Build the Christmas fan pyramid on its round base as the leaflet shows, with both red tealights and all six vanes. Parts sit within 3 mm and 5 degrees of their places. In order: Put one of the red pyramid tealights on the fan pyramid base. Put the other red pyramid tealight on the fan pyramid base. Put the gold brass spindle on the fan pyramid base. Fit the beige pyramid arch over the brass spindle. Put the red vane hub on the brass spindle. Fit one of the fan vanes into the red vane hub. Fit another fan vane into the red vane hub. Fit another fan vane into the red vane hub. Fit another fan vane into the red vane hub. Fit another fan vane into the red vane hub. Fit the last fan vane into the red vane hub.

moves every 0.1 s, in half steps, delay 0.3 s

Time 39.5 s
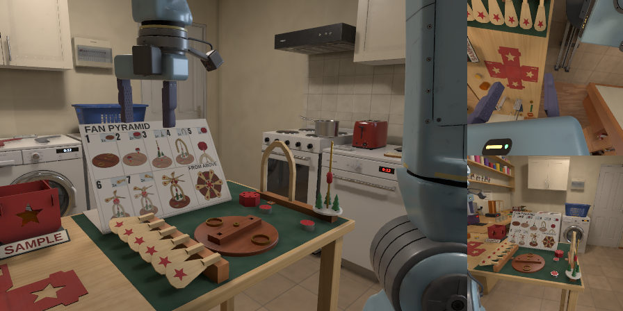C512 R476513360499600505588503452072e555452337

hold
R503502505500508500500
R508506512502520502500
R516512524501540506500
R524518535502560509500
R530524545502576511500
R535528552503584515500
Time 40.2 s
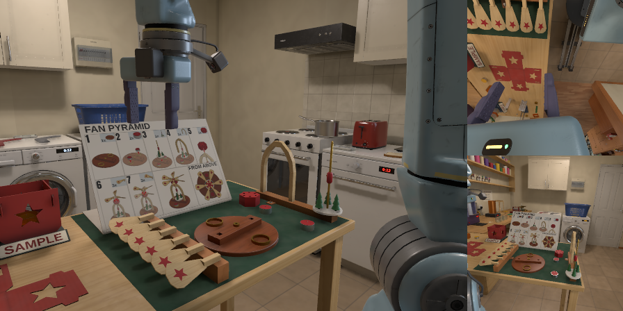C512 R478513362499600506582505443072e556452337

R538528556503588517500
R539530559503590517500
R541532559500590518500
R543532560500586520500
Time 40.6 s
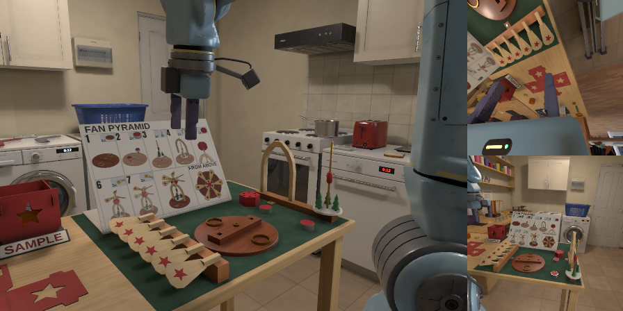C512 R485520373493599511530513405072e562452336

R546534564500586522500
R548536567499586524473
R548538567497586526500
R552538567497586526500
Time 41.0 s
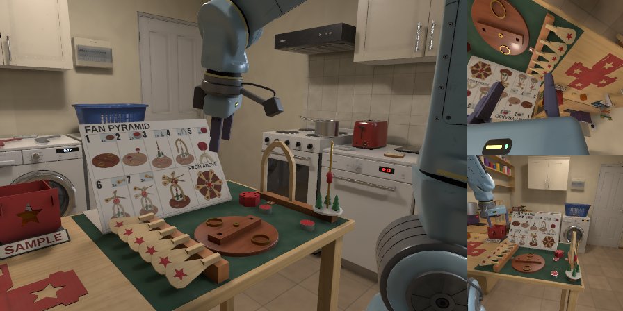C512 R494526385487598517471513405072e566452335

R557542571495586527500
R559542571492584531500
R561544573491582533500
R563546574489582533500
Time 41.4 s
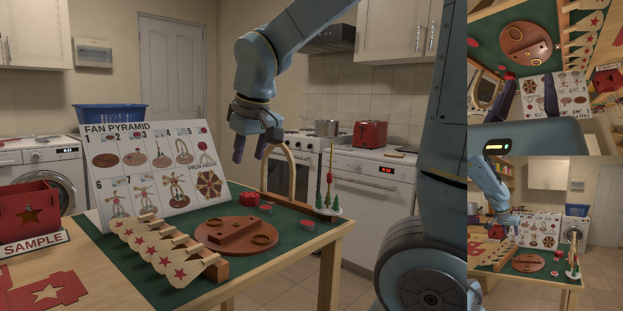C512 R505534399482595525418500442045e567452334

R564546570487578532500
R561542563486572530500
R558540558484568527500
R556542558482568527500
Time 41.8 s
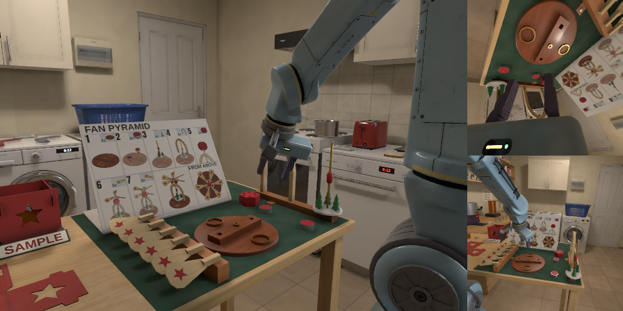C512 R520546417475592531405471509045e561452341

R556542556482566529500
R558544555478570530500
R562546555475574534500
R559546553471578533500
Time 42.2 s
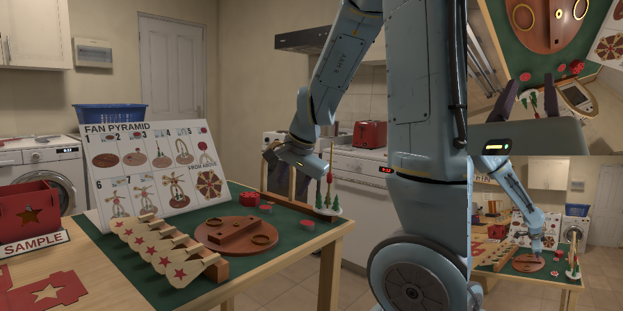C512 R531554428473591533425459552045e555453349

R556544548469578533500e471532584
R547540540469578533500e474534578
R542538535469578533500
R533530527469576531500
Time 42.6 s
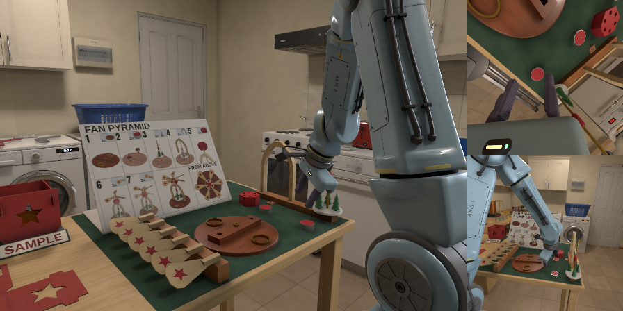C512 R545565440469590530484464592045e546459371

R525526519469574531500
R514518511476560526500
R505510503484540517500
R500504500492522509500
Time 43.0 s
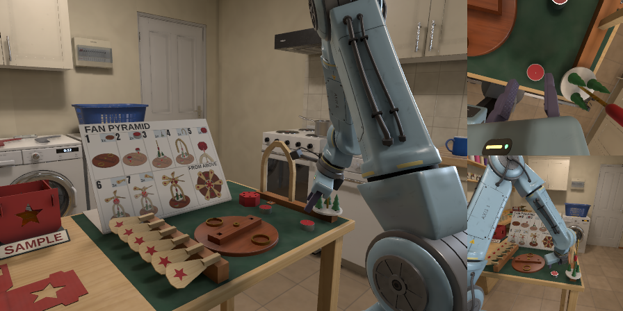C512 R552571446465589529539486591045e544464382

hold
hold
hold
hold
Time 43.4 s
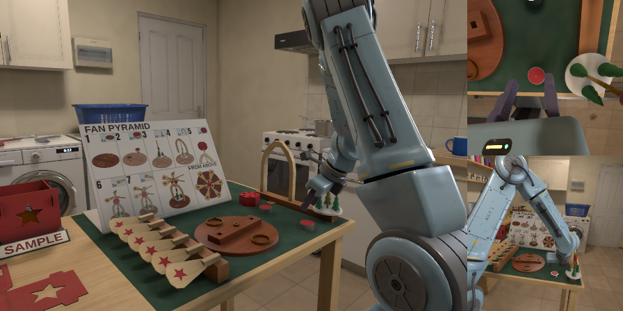C512 R553573447463588529563500578045e542467387

R498514500
R496528499
R496540501
R496546499
R496540499
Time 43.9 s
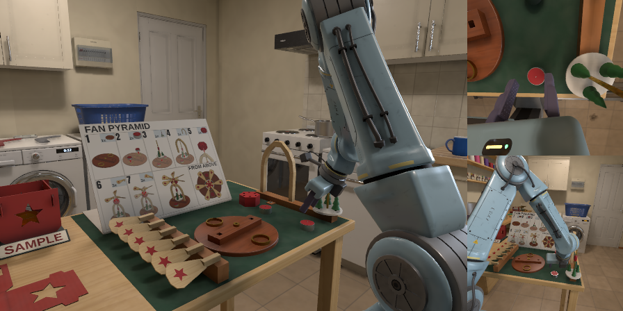C512 R553576447463588529562500578045e542469389

R496528497
R498514498
hold
hold
